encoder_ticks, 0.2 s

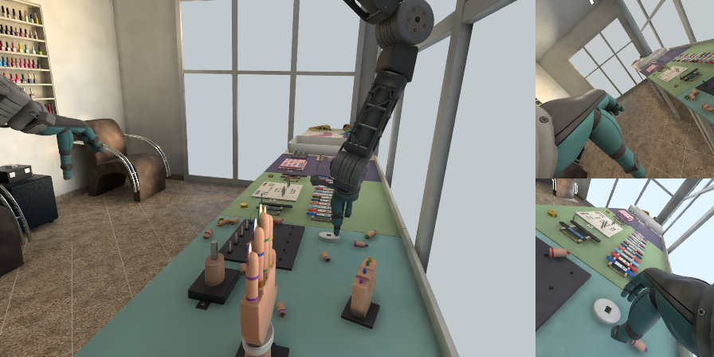R joints -43 49 -48 88 -49 -59 157, -14 -418 48, 0 0 -100, 59 -81 0, 56, tips 15 11 124, 24 82 126, 6 82 125, -10 41 66. L joints -30 26 -11 117 60 -37 -56, 331 131 247, 21 -26 -94, -59 74 -34, 96, tips 15 12 123, 21 -106 124, 4 -106 125, -13 -107 122. Torso joints 676. Camera -503 283 425, 72 -63 -28, -66 -75 2
1554,2606,1503,3045,1495,1380,3834,56,15,11,124,24,82,126,6,82,125,-10,41,66,1704,2340,1919,3377,2731,1626,1410,96,15,12,123,21,-106,124,4,-106,125,-13,-107,122,676

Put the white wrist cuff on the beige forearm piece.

1560,2598,1503,3029,1493,1386,3835,56,16,11,124,24,82,126,6,82,125,-10,41,66,1704,2340,1919,3377,2732,1626,1409,96,15,12,123,21,-106,124,4,-106,125,-13,-107,122,676
